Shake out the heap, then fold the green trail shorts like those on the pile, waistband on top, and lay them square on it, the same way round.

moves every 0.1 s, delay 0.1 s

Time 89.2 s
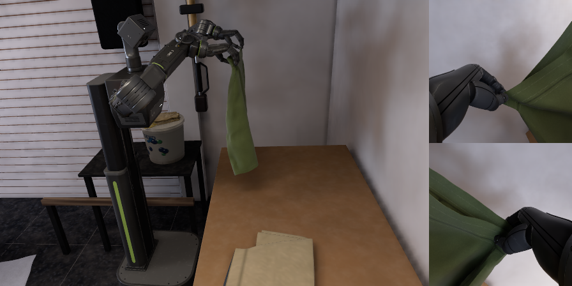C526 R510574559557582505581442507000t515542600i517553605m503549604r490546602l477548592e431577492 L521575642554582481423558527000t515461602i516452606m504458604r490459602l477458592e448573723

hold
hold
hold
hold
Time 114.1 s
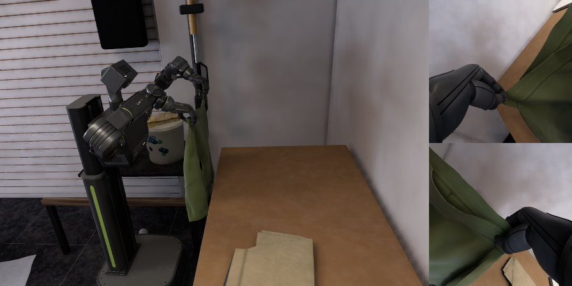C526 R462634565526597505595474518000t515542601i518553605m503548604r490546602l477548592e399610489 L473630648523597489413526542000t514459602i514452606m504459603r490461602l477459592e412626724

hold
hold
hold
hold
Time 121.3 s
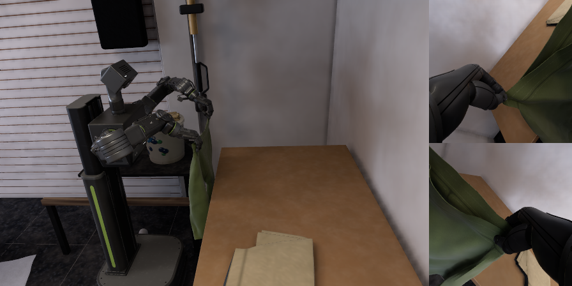C526 R465665565520598503597480515000t515542601i518553605m503548604r490546602l477548592e408619488 L476661647519598492411520540000t514459602i514452606m504459603r490461602l477459592e413637727

R507537498 L510537498e507501496
R510537497 L513538498500499501500e509500496
R514538496500501500500 L517538497500499499500e513502494
R519537495500502499500 L522538496500499499500e518504492
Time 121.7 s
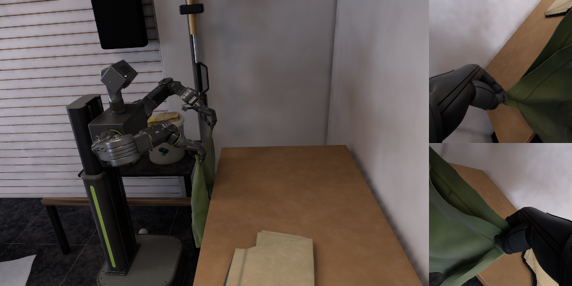C526 R467678564518598503597482514000t515542601i518553605m503548604r490546602l477548592e413624489 L480675647517598493410518539000t514459602i514452606m504459603r490461602l477459592e415638726

R524537495500502498500 L527538495500499498500
R528535494 L532536495500498498500
R531533494500501498500 L534534494
R532528493500502498500 L536529494499498498500
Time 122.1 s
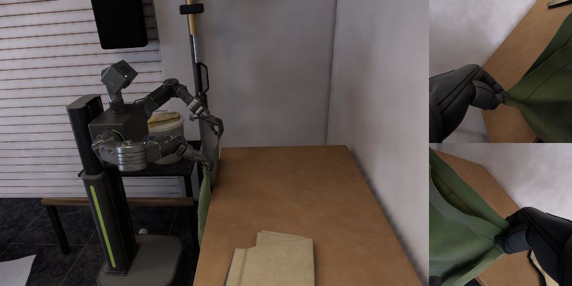C526 R475691563519598502597481513000t515542601i518553605m503548604r490546602l477548592e419631491 L489688646518598493409519538000t514459602i514452606m504459603r490461602l477459592e422639723

R532524493e516513509 L536525493
R533518493500502498500e514509508 L536521493499498498500
R533515493500502497500e515508511 L536518493499498498500
R533512493 L536516493499498498500
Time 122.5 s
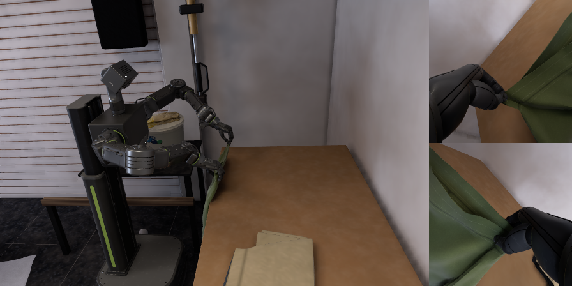C526 R487701562520598502597480511000t515542601i518553605m503548604r490546602l477548592e424636494 L502698644519598493409520536000t514459602i514452606m504459603r490461602l477459592e432639717

R534511493500502497500 L537514493499498498500
R535509493500502498500 L537512493500498497500
R535508492500503498500 L537511493500498497500
R535507493501502498500 L537509493499498497500e522503475
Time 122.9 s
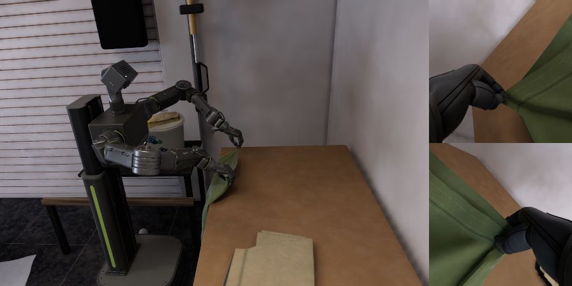C526 R499705560522598501597478509000t515542601i518553605m503548604r490546602l477548592e429639497 L514704643520598493408522534000t514459602i514452606m504459604r490461602l477459592e440641710

R535506493501502498500 L537508493499498498500
R535505493500502497500e515506515 L536507494499498498500
R534504493e515505516 L535506494500498498500
R532503493500502498500e513504515 L534504494500498498500
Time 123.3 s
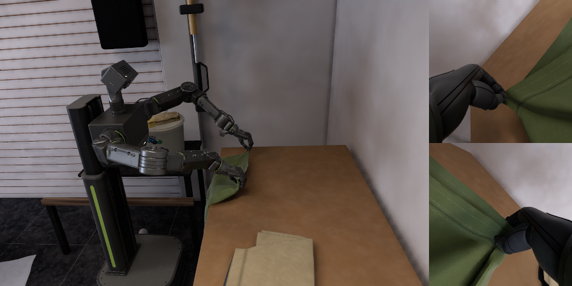C526 R511708559523597502597477507000t515542601i518553605m503548604r490546602l477548592e433642502 L527708641522597492408524532000t514459602i514452606m504459604r490461602l477459592e448642702

R531502493500502498500e513504516 L533503494500498498500
R530500494 L531501494
R528500494500501498500 L529499495500498498500
R519499496 L519499496
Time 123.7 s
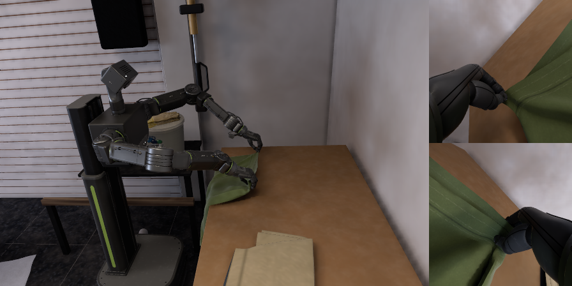C526 R523710557525597501597475505000t515542601i518553605m503548604r490546602l477548592e438643508 L539709640524597493408525530000t514459602i514452606m504459604r490461602l477459592e454643694

L509499498
hold
L499498500
hold
